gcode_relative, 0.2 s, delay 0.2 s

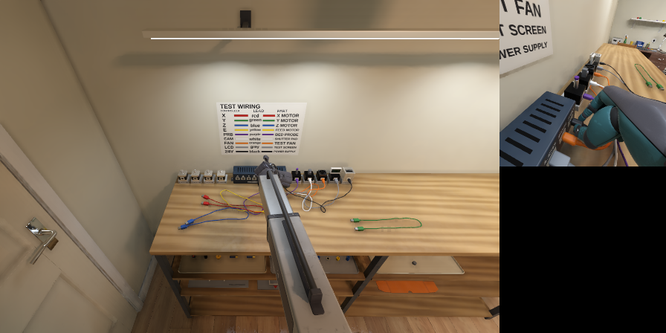R 808 -276 895, 48 -14 -86, -29 -96 -1, 0, tips 16 39 122, 16 61 122, 7 33 70, -8 29 64, -17 31 57. Base. Camera 34 145 1704, 74 -23 -64, -30 -95 0

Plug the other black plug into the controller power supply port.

G91 G1 X0.7 Y0.0 Z-0.3
M100 (index) 0.5 -2.1 -0.8
